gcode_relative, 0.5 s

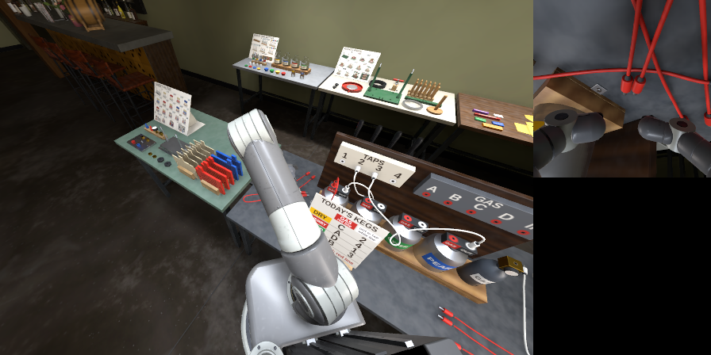R 569 -142 865, -14 -51 -85, 99 -6 -12, 28, tips 0 -27 158, 30 125 157, 0 25 160, -30 125 157. Base. Camera 15 142 1669, 62 -12 -77, -19 -98 0

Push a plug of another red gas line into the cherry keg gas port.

G91 G1 X1.4 Y-19.5 Z-42.8 A-0.1 B-7.6 C-11.6 S28.4
